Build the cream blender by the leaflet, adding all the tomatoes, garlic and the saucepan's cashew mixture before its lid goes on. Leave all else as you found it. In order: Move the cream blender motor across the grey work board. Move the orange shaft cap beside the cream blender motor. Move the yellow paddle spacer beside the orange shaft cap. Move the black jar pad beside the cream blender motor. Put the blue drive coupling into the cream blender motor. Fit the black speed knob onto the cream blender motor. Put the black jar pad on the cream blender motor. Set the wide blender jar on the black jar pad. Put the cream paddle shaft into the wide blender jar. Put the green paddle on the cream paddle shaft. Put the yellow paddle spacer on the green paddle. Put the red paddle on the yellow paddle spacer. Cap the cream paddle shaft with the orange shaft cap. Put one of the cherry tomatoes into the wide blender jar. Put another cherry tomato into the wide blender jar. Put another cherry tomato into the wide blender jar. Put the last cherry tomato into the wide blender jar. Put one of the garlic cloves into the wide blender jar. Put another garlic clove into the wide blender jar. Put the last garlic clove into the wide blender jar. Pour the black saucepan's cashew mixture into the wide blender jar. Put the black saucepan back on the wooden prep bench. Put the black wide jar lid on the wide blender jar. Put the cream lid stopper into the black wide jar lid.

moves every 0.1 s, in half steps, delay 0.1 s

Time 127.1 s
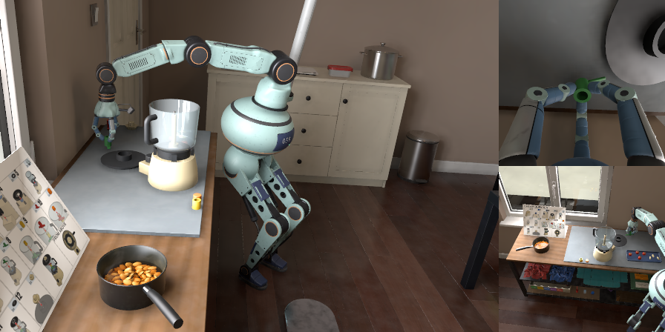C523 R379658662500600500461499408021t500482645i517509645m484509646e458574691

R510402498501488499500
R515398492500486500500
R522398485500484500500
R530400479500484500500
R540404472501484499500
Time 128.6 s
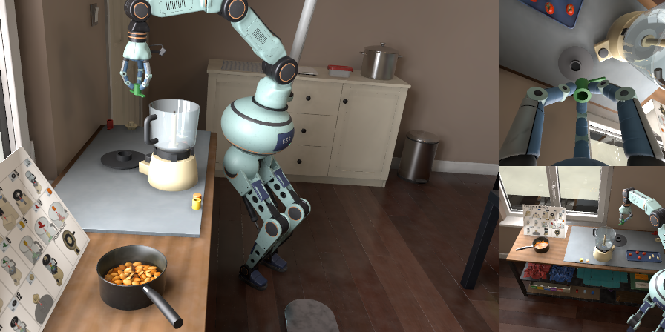C523 R418597633499600500501500400021t500482645i517509645m484509646e489529681

R576460436499488499500
R577462435499488499500
R577466435500488500500
R577474432500488500500
R577484435500486497500
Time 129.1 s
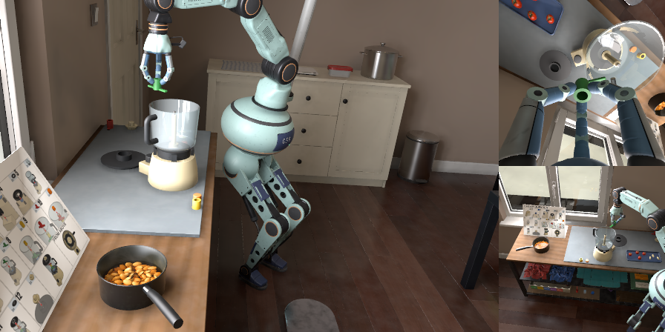C523 R438587615499600500513500401021t500482645i517509645m484509646e501524675

R569502441500482497500i489493494m511494495
R555520453500482500500
R533530470500484500500
R515530487499488499500
R503520497
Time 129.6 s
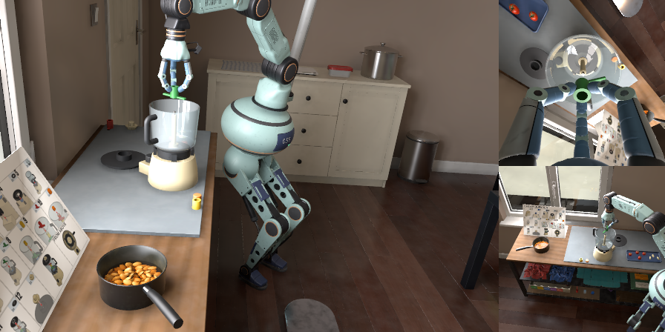C523 R453590603500600501527501404021t500482646i517509645m484509646e509524669

hold
hold
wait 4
R500518500
R500534500
R500538500
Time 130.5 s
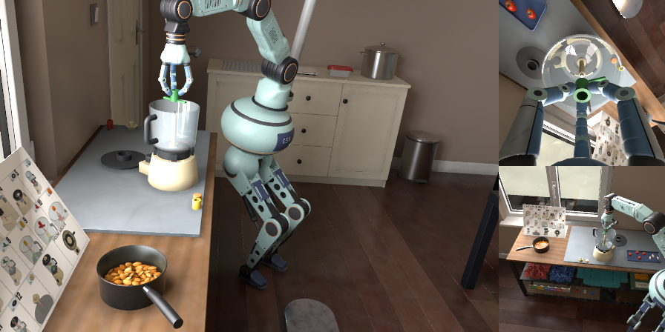C523 R453592603500600500528500404021t500482646i517509645m484509646e509525668

R500534500
R500532500
R500530500
R500526500
R500522500
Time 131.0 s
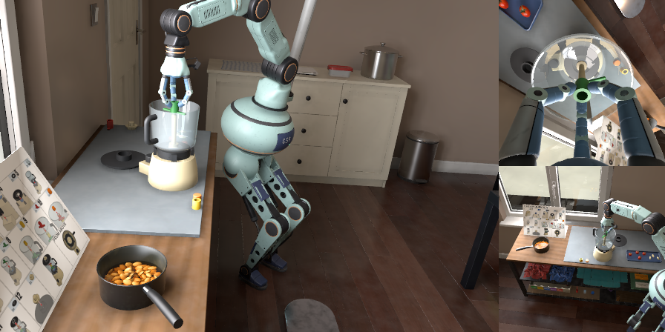C523 R453603603500600500528500404021t500482646i517509645m484509646e509526667

R500514500
hold
hold
hold
R499514501
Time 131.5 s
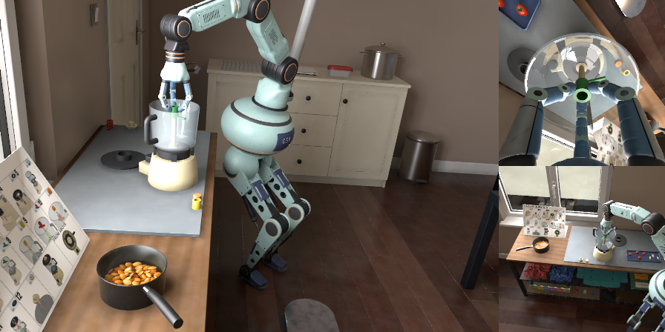C523 R453606603500600500528500404021t500482646i517509645m484509646e508526667

R499532501
R500550500
R500560500
R500564500
R500564500
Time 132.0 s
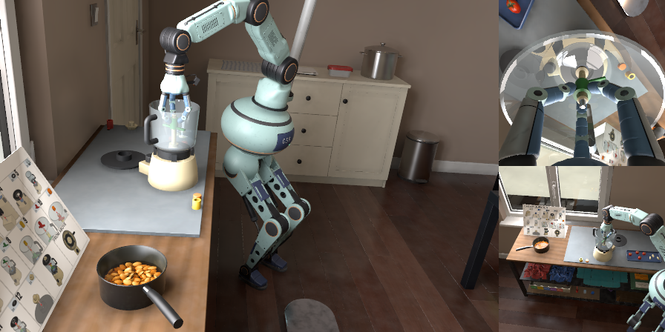C523 R453617603501600500528500404021t500482646i517509645m484509646e507529665

R500552500t500509496i488495495
R500534500t500507497i491496496m508496496
R501518501t500502499i497498499m503498499
Rt500499500i501500500m499500500
Rt500497500i503501500m497501500
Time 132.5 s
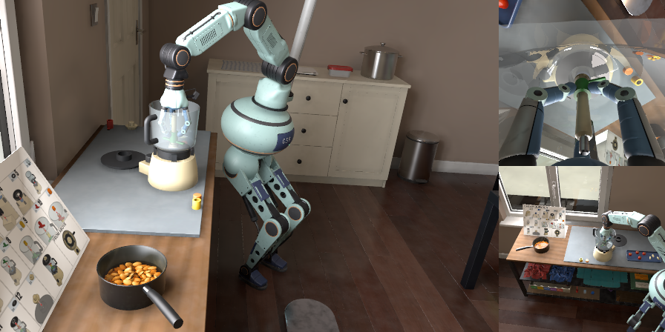C523 R453628603500600500529500404022t500481646i517509646m483509646e506532663

Rt500495500i504502500m496502500
Rt500492500i507504500m492505500
Rt500493501i505504501m494504501
hold
Rm499501500
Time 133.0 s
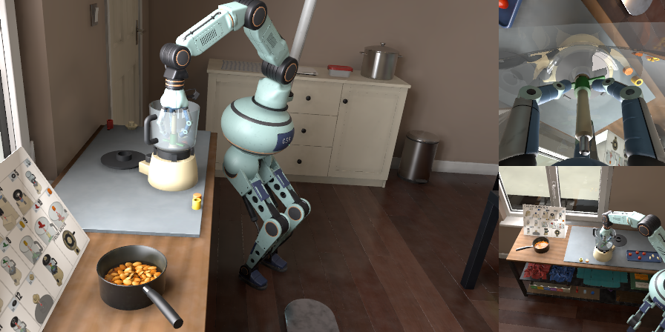C523 R453627603500600500529500404039t500472646i524514646m476514647e506532663

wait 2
R500482500
R500462500
R500438500
R500420500t500495500i504503500m496503500
R500406500
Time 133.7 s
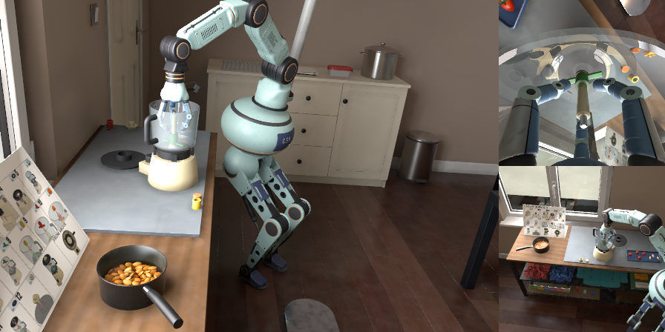C523 R453622603500600500528500404040t500472647i524514647m476514646e507529664

R501408499i504502500
R508424488500494500500m498501500
R517442475499488501500
R536462452500484503500
R554476430500484503500
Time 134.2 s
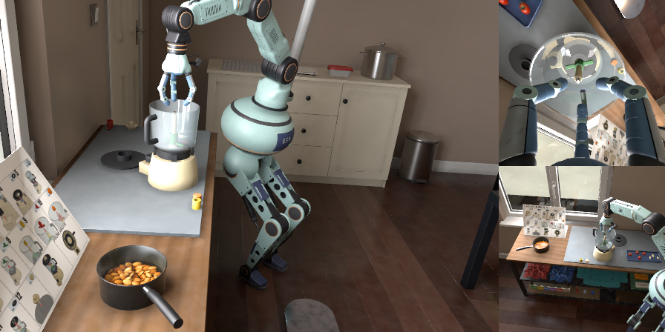C523 R455598600500600499533499405050t500467647i529516647m472517647e510525667

R563490417499484501500
R563502414497486500500
R559518416497484500500
R555536420499480501500
R544558429499478501500
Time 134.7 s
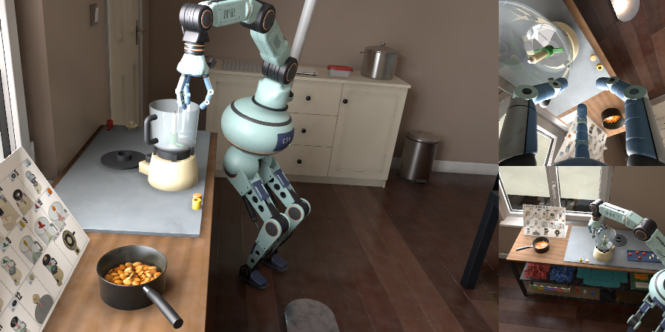C523 R469595581498600498545499410050t500467647i529516647m472517647e514535656

R535576439496480502500
R524590451496482502500
R514596461496482502500
R505602472497484500500
R499604477497486500500
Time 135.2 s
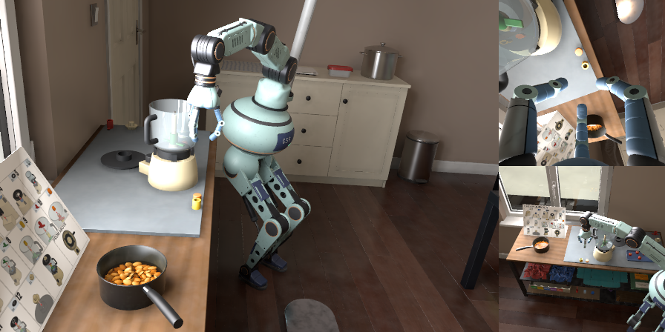C523 R479617564497600496562499421050t500467647i529516647m472517647e515551646

R495606482499486501500
R495604485499486501500
R495598487497486500500
R495586487496488502500
R497564492499492501500
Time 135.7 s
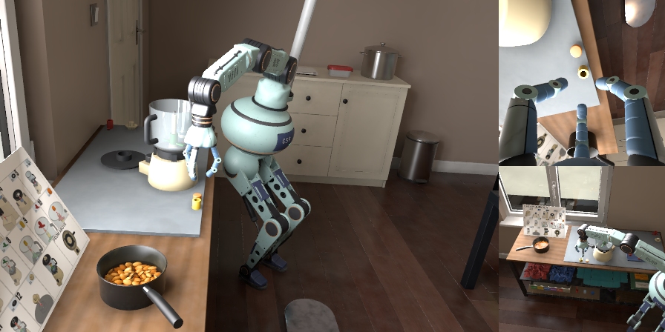C523 R478645559497600495572498431050t500467647i529516647m472517647e513567641

R497542494499494501500
R497520497
hold
hold
hold
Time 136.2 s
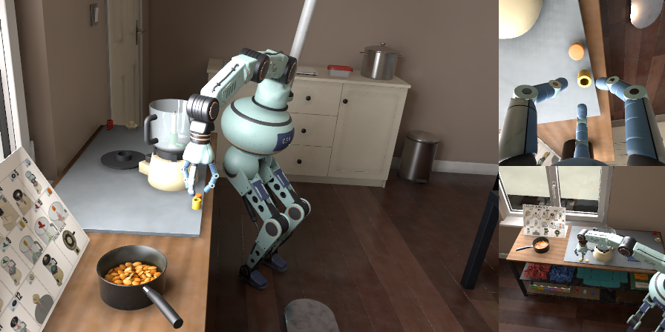C523 R478655558497600493575498434050t500467647i529516647m472517647e512574640

hold
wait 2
R504512498
R506526497501500499500t500506500i495497500m505497500
R504536498t500512500i489494500m510494500
R501538499t500512500m510494500
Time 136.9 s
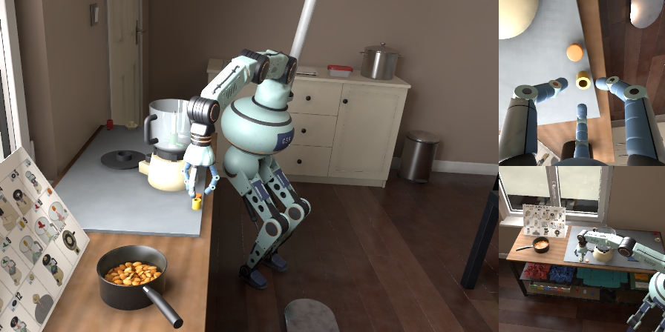C523 R478658557497600494575498434048t500468647i528516647m472516647e512576639

R501534499t500505500i495497500m505497500
R501526499t500504499i494497498m506497498
R500516500t500503500i496498500m504498500
Rt500504499i495497498m504497498
R500500500t500507497i492495496m508495496
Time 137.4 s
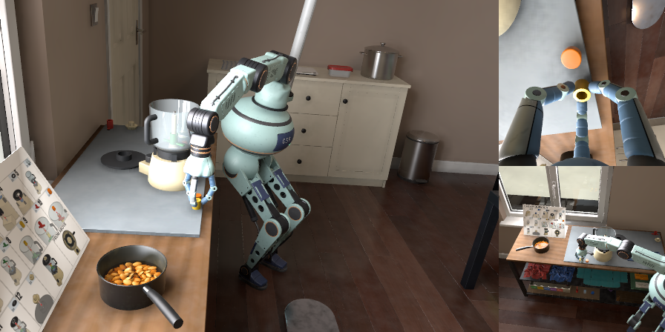C523 R479666557497600494575498434024t500480646i517510646m483510646e512582639

Rt500510495i488492493m513493493
Ri488493494
Rm511494494
R500496500
R500482500
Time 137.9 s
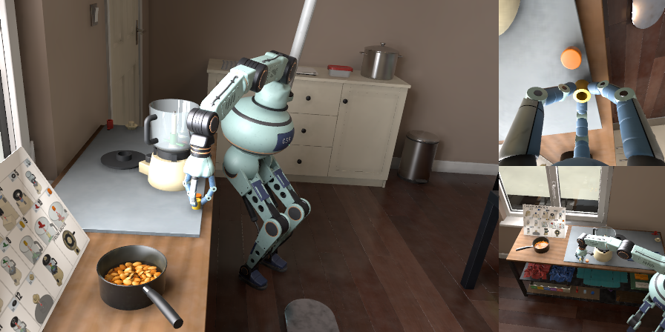C523 R479666557497600494575498434021t500481646i516509646m484510645e512582639

R501464501500502500500m511494495
R503440506500504500500
R503416508500508500500
R503402508500508500500
R503398511501508499500
